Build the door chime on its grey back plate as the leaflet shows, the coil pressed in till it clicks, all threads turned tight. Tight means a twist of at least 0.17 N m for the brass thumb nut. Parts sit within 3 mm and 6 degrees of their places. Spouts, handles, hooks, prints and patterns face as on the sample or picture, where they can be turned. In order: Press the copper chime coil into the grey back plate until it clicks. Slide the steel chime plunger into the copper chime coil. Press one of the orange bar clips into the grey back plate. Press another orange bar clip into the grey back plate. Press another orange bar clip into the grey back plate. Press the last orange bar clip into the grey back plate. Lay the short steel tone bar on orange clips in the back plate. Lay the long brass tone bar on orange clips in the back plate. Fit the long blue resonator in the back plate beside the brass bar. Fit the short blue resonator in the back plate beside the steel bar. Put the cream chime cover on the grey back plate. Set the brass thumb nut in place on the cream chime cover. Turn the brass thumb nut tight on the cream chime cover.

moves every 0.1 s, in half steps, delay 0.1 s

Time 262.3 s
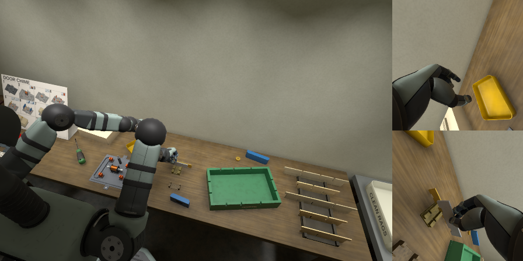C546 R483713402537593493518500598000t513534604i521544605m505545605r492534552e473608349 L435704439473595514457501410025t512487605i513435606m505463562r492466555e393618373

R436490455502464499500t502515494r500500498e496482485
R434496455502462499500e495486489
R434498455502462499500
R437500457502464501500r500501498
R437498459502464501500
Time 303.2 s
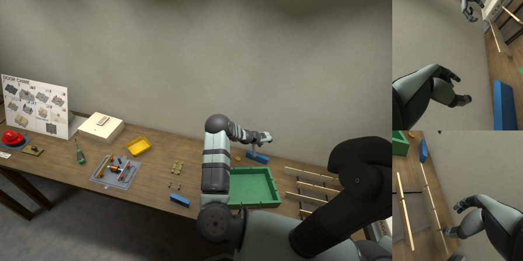C546 R686704387500600500473500596045t512510604i520568605m505569605r492534555e690624301 L601704425529591531411537475025t512487605i513435606m505463562r492466555e525623373

hold
hold
Li500499500
Lt500505500i501493501m500500508
Lt500513501i503486501m499492526
Lt500520499i506480499m499468539
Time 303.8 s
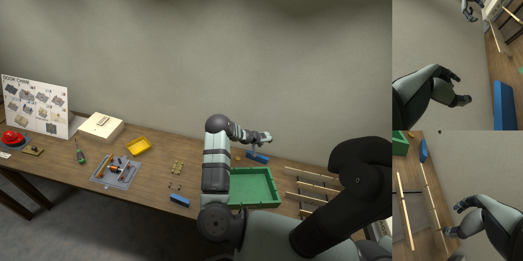C546 R686704387500600500473500596045t512510604i520568605m505569605r492534555e690624301 L601704425529591531410537475026t512488605i513433606m505464564r492466555e525623373

Lt500519498m500454535
Li504489498m501459518
Lm501472504
Li501497499m501486499
hold
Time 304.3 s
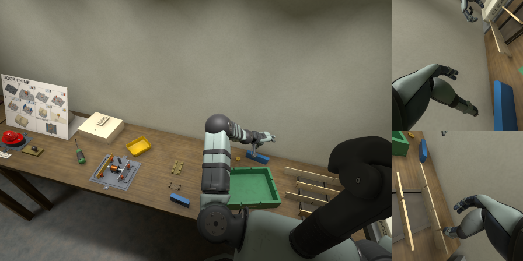C546 R686704387500600500473500596045t512510604i520568605m505569605r492534555e690624301 L601704425529591531410537475081t512510603i519411604m505417606r492466555e525623373

hold
hold
hold
hold
L499506498499488504500t500497501i500507501m500505500
L499512498497474511500t500494501i500511501m500508500
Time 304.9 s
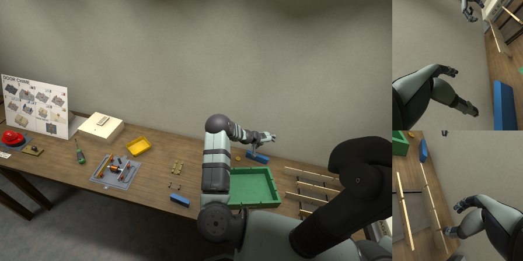C546 R686704387500600500473500596045t512510604i520568605m505569605r492534555e690624301 L601704425528591531411537474081t512510603i520411604m505410605r492466555e525623373

L501514496495468514500t500491501i500513501m500511500
L501516496495466514500t500489500i500512500m500511500
L499516498496464516500t500489500i500511500m500511500
L500514500496464516500t500489500i500511500m500511500
L500508500493464514500t500489500i500505500m500511500
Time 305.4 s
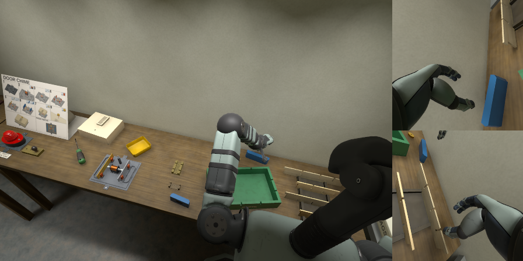C546 R686704387500600500473500596045t512510604i520568605m505569605r492534555e690624301 L600708426506594533419524446056t512496604i519430605m505426605r492466555e535619370

L500504500491466513500t500495500i500505500m500505500
L498502499491466515500t500496500m500505500
L498500499491464515500t500496500
L498496501491464513500
L498500501488466511500t501491499i500505499m500504499r500500499
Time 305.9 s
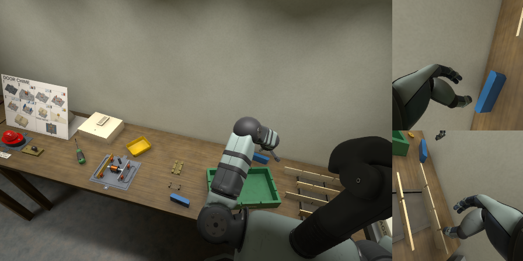C546 R686704387500600500473500596045t512510604i520568605m505569605r492534555e690624301 L600709426484596524439510421039t512487605i519436605m505435605r492466555e548618365

L496520501490468511500t501500500i501500500m500501500r500499500
L496540501492474510500t501494499i500503500m500503500
L498546499496484507500t500502501i500498501m500499501r500500501
L498540499t500502500
L495524497i500498500
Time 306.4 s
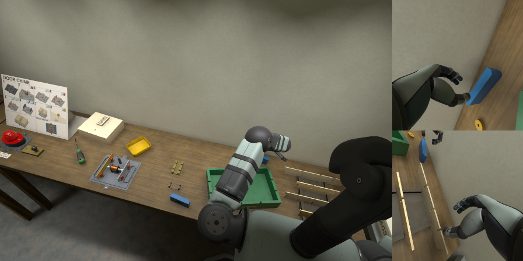C546 R686704387500600500473500596045t512510604i520568605m505569605r492534555e690624301 L600718426472595513458500409034t513484605i520437606m505437605r492466556e560628364

hold
hold
hold
hold
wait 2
L498498499
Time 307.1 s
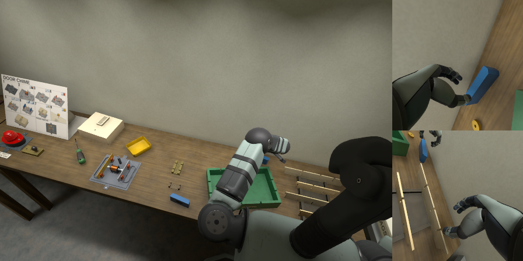C546 R686704387500600500473500596045t512510604i520568605m505569605r492534555e690624301 L599719426472595513458500409037t513486604i520436605m505437605r492466556e560629364

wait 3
L494516500t500499500i500501500m500501500
L490534501500498500500
L490538501
L494532500t500498500i500501500m500502500
L495526497t500495500i500505500m500505500
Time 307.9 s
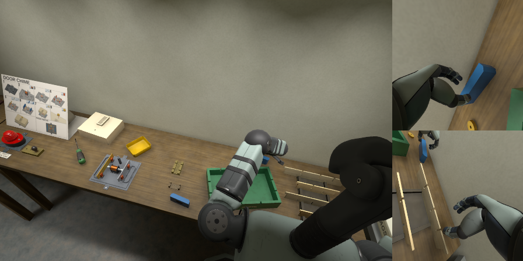C546 R686704387500600500473500596045t512510604i520568605m505569605r492534555e690624301 L598724427472595513458500409035t513485604i520437605m505437605r492466556e560633365

L497522497m500505500e496526507
L497514497i500505500m500505500
Lt500496500i500505500m500505500
Li500505500m500505500
Lt500496500i500505500m500505500
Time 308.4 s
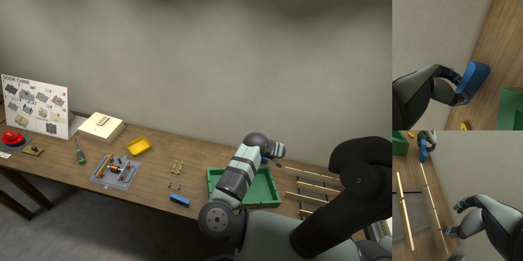C546 R686704387500600500473500596045t512510604i520568605m505569605r492534555e690624301 L598730427472595513458500409022t513479604i520444605m505445605r492466556e560637366

Lt499496500i500505500m500505500
Lt499501500i500505500m500501500
Lt500492498i500503499m500504498r500500499
L496496499t502483495i499506497m499507496r500500497
L496482499t503475491i498509496m499510495e493496504
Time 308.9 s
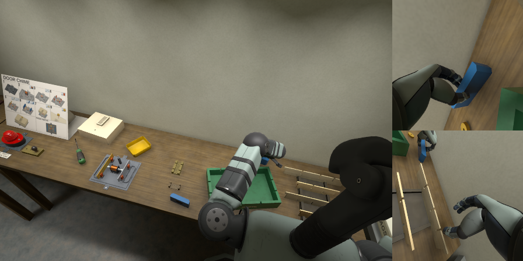C546 R686704387500600500473500596045t512510604i520568605m505569605r492534555e690624301 L598729427472595513458500409019t513479605i520448606m505448606r492466556e560637366

L498464499t503477492e488484503
L498446499i498511496m500511495r500500498
L496432499r500500498
L485416498500506500500t502478492r500500498
L470408495500512500500
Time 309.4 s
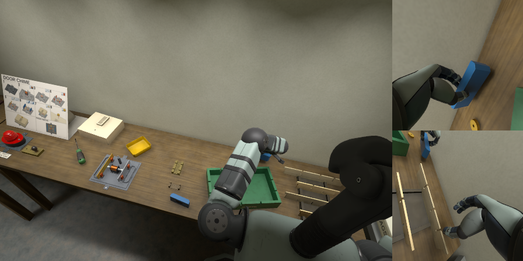C546 R686704387500600500473500596045t512510604i520568605m505569605r492534555e690624301 L598719427472595513458500409016t513476604i519448605m505448605r492466552e557630366

L445432494500524500500r500500498
L425466491500534500500e416442503
L415488489500538500500
L415496489500536500500m499511496r500499498
L415498489500536500500
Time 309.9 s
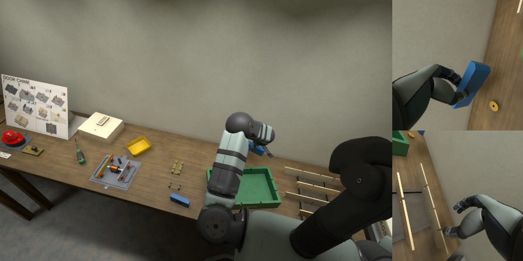C546 R686704387500600500473500596045t512510604i520568605m505569605r492534555e690624301 L584705425475595519438500422016t514476604i519448605m506448605r492466550e538612366

L416498489500538500500
L415496489502538499500
L413496490502538499500t501478492r500499499
L413496490501538502500
L415494489501538502500
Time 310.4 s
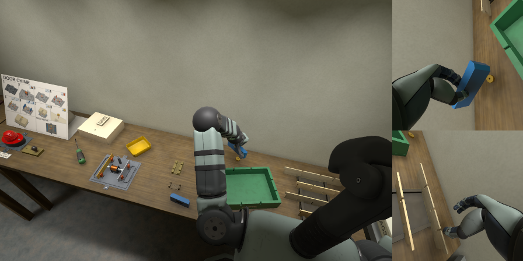C546 R686704387500600500473500596045t512510604i520568605m505569605r492534555e690624301 L560705422485595527413500450016t513476604i519448605m505448605r492465548e507609363

L415492489500538500500e416512479
L415490489500538500500e424514477
L415490489501538502500e436512475
L415488489501538502500
L415488489501538502500
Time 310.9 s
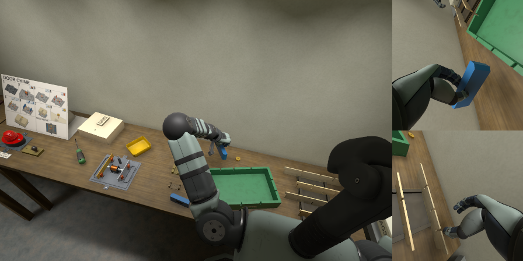C546 R686704387500600500473500596045t512510604i520568605m505569605r492534555e690624301 L541703419494595530402501480016t513476604i519448605m505448606r492464547e490611358

L416488489501540502500
L416488489501538502500
L420488488501536502500
L435488490500530500500
L452492492498522501500
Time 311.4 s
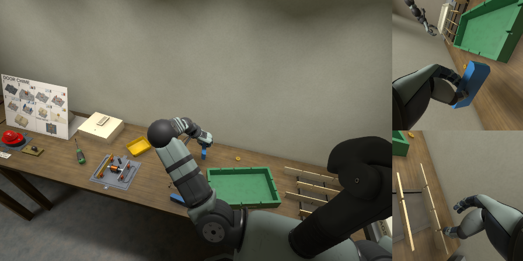C546 R686704387500600500473500596045t512510604i520568605m505569605r492534555e690624301 L519701417505595531401500515016t513476604i519448605m505448606r492464547e481613353

L474496494498512501500
hold
hold
L501498496
hold
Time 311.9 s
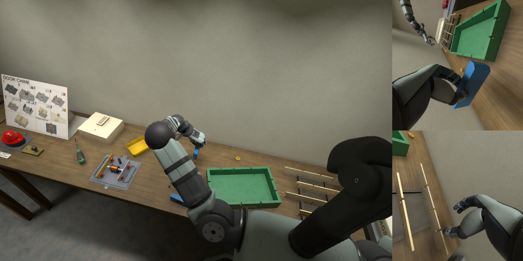C546 R686704387500600500473500596045t512510604i520568605m505569605r492534555e690624301 L513700416508595530403501525016t513476604i519448605m505448606r492464547e479614352

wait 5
L501498498
hold
hold
Lt500479493i499510497m499511495
hold
